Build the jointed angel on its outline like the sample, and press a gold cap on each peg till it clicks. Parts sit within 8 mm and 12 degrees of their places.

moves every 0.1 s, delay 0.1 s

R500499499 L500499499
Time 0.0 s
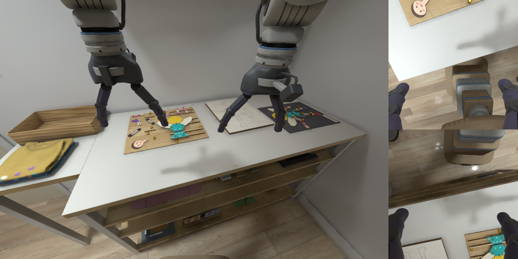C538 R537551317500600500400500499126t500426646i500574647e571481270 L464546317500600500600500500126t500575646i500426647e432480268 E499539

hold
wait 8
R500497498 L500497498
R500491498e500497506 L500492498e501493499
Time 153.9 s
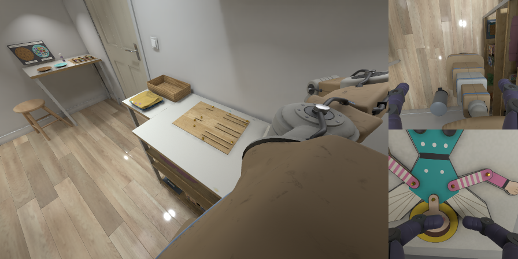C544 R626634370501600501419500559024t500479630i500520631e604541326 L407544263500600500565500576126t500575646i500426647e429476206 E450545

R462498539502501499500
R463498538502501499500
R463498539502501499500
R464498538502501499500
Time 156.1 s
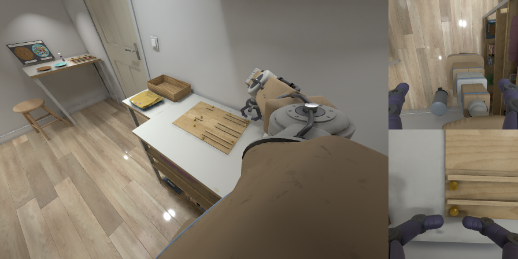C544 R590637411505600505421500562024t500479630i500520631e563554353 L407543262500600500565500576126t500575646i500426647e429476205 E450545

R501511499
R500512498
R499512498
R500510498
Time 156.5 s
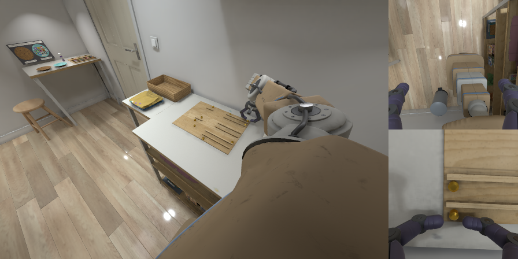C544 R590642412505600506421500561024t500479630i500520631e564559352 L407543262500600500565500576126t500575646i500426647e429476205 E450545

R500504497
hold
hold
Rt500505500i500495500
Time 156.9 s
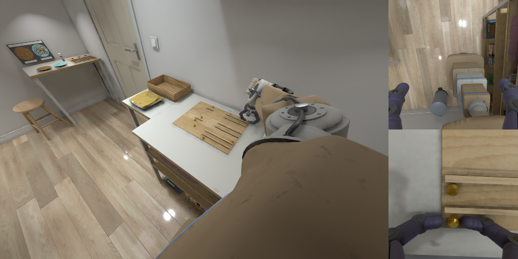C544 R590645412505600506421500561024t500479630i500520631e564560352 L407543262500600500565500576126t500575646i500426647e429476205 E450545

hold
Ri500495500
R500498497t500503500i500495500
Rt500503500i500495500
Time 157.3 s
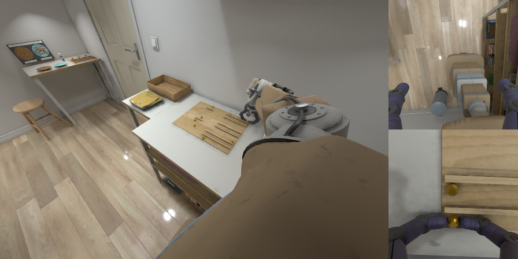C544 R590645412505600506421500561014t500484630i500515631e564560352 L407543262500600500565500576126t500575646i500426647e429476205 E450545

hold
Rt500501498i500495497
Rt500508494i500485491
Rt500514490i500477483
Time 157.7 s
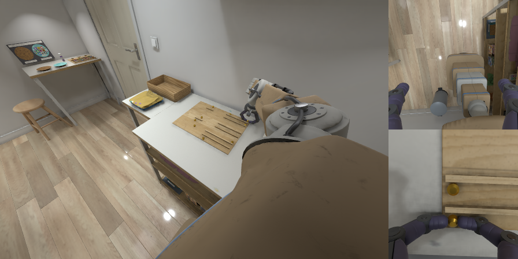C544 R590645412505600506421500561010t500485630i500512630e564560352 L407543262500600500565500576126t500575646i500426647e429476205 E450545

Rt500516490i500477483
Rt500514492i500480487
Rt500510495i500485492
Rt500508496i500487493
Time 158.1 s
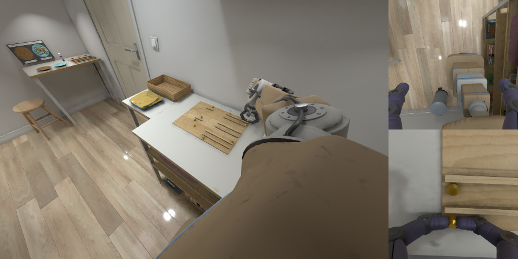C544 R590645412505600506421500561008t500487629i500511630e564560352 L407543262500600500565500576126t500575646i500426647e429476205 E450545

Rt500507496i500488493
Rt500505497i500490495
R499493497t500505498i500491496
R499484497i500492496
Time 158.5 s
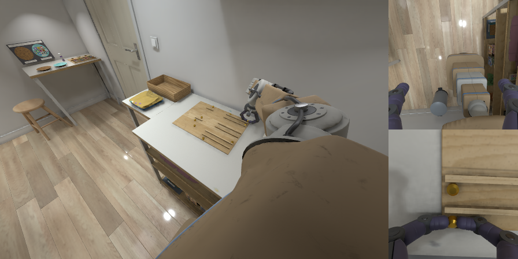C544 R590645412505600506421500561008t500486629i500511630e564560352 L407543262500600500565500576126t500575646i500426647e429476205 E450545

R504476493t500505498
R511472485
R520478471499500501500t500505497i500491495e533468494
R528487458498499501500t500506496i500489494
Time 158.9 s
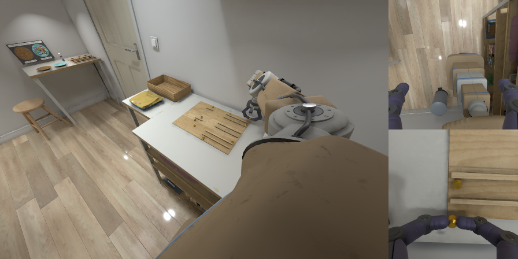C544 R594636409504600506421499561009t500486630i500511630e571549352 L407543262500600500565500576126t500575646i500426647e429476205 E450545

R533493453498498501500t500508495i500488493
R534495453498498501500t500509495i500486492
R533497453498498501500t500507496i500488493
R533498454498498501500t500504498i500492496
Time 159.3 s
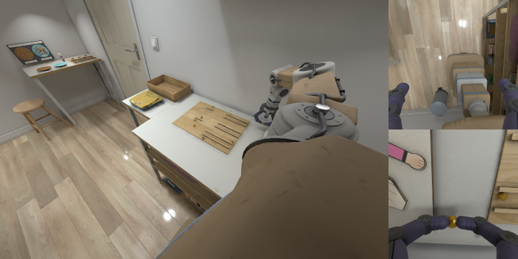C544 R608634390503600504419500559008t500486629i500511630e596542336 L407543262500600500565500576126t500575646i500426647e429476205 E450545

R534498455498498501500
R536498454498498502500
R535499455498498502500
R533500457
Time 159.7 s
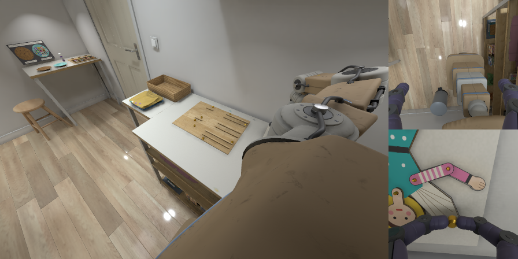C544 R623634371501600502418500557009t500486629i500511630e607539321 L407543263500600500565500576126t500575646i500426647e429476205 E450545

R527502464499499501500
R519505475499499501500
R511506485499499500500
hold
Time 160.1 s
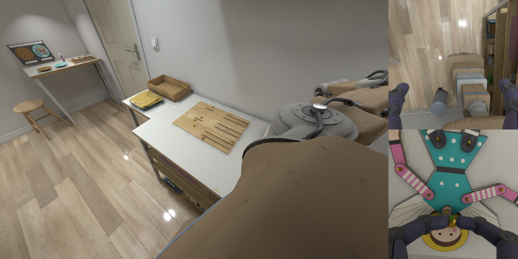C544 R633636358499600500417499555009t500486629i500511630e610539315 L407543263500600500565500576126t500575646i500426647e429476206 E450545

R501499498
R500498499
hold
hold
hold
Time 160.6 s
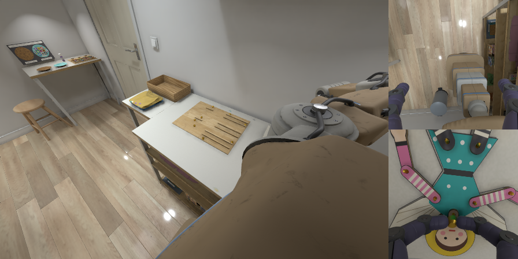C544 R633636357500600500416500555009t500486629i500511630e610539315 L407543263500600500565500576126t500575646i500426647e429476206 E450545

R499499500
hold
R500498500
R500498499
hold
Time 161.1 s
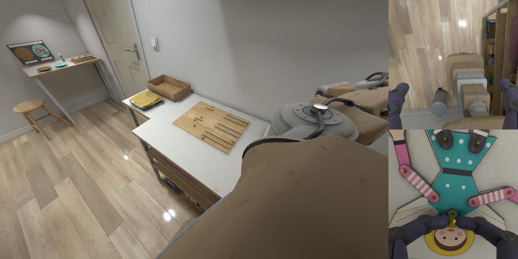C544 R633636358500600500416500555009t500486629i500511630e610539315 L407543263500600500565500576126t500575646i500426647e429476206 E450545

hold
R500501499
R500503499
R500504498
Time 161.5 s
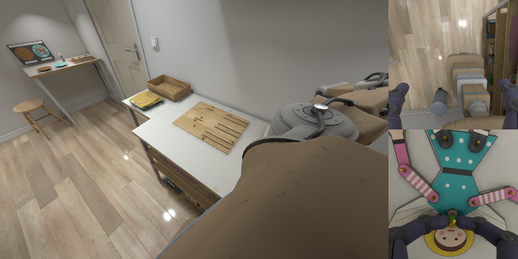C544 R633638358500600500416500555009t500486629i500511630e610540316 L407543263500600500565500576126t500575646i500426647e429476206 E450545

R499504498
R499504498
R500504499
R500502499
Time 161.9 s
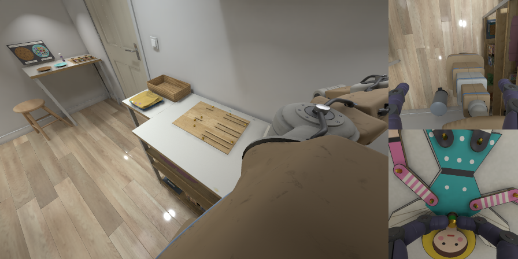C544 R633640358500600500416500555009t500486629i500511630e610541316 L407543263500600500565500576126t500575646i500426647e429476206 E450545

hold
hold
Rt500504498i500493496
Rt500502499i500497498
Rt500499500i500501500
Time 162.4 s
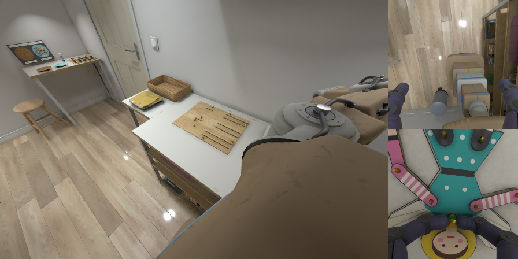C544 R633640358500600500416500555009t500486630i500511630e610541316 L407543263500600500565500576126t500575646i500426647e429476206 E450545

Rt500497500i500502500
Rt500495500i500504500
Rt500493501i500508500
Rt500496500
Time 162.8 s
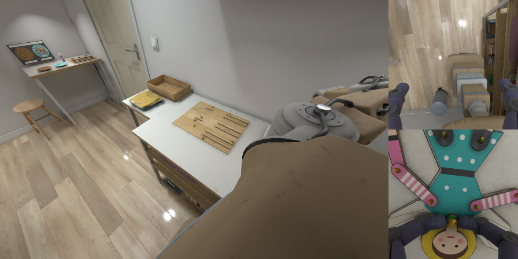C544 R633640358500600500416500555018t500481630i500515630e610541316 L407543263500600500565500576126t500575646i500426647e429476206 E450545

Ri500505500
hold
hold
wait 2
R500492498
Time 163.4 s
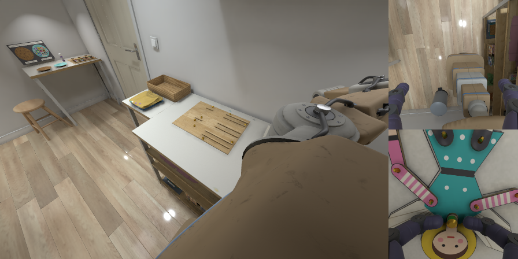C544 R633640358500600500416500555025t500479630i500520630e610541316 L407543263500600500565500576126t500575646i500426647e429476206 E450545

R498486499
R487483503
R473484507
R461490511e500500501
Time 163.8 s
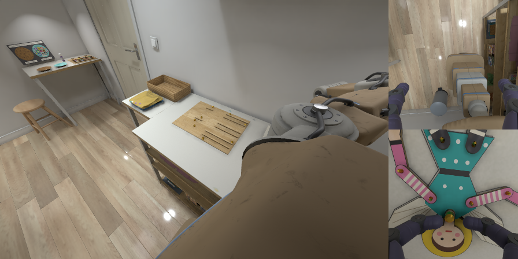C544 R629635359500600500416500555025t500479630i500520630e610538315 L407543263500600500565500576126t500575646i500426647e429476206 E450545

R452495514500499500500e498505506
R448498516
R448498516500499500500
R449498515
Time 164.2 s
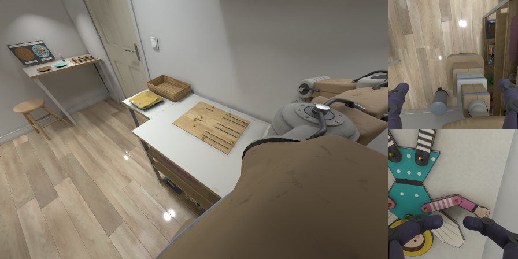C544 R609634366501600500416500554025t500479630i500520630e609540319 L407544263500600500565500576126t500575646i500426647e429476206 E450545

R448498516500499501500
R448499516500499501500
R449499515500499500500
R449498515500498500500
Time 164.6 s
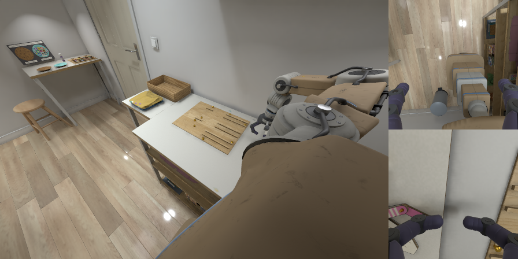C544 R587634373501600500415500553025t500479630i500520630e601541330 L407544263500600500565500576126t500575646i500426647e429476205 E450545

R450498515
R449498516500499501500
R448498516500499501500
R450498515
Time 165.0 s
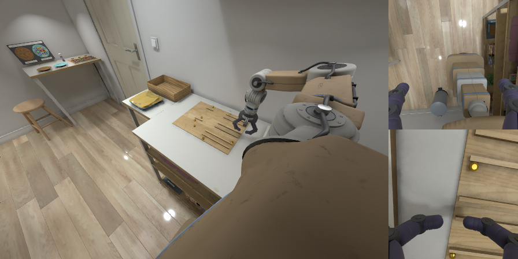C544 R567634380501600500414501551025t500479630i500520630e593541339 L407544263500600500565500576126t500575646i500426647e429476205 E450545

R450498515501499500500
R450498515501498500500
R449498516e453500523
R449498515500499500500
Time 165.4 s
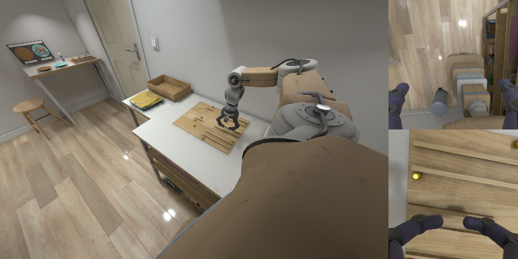C544 R543634388501600500413500549025t500479630i500520630e572542352 L407544262500600500565500576126t500575646i500426647e429476205 E450545

R448497516
R450499515501499500500
R449499515
R451499515500499501500
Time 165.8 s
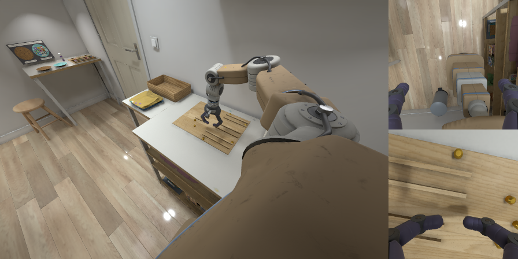C544 R521634396501600500412501548025t500479630i500520630e548543357 L407544262500600500565500576126t500575646i500426647e429476205 E450545

R456500513500499500500
R467504509e435513488
R478505506e450515485
R490502503502499501500e472514489
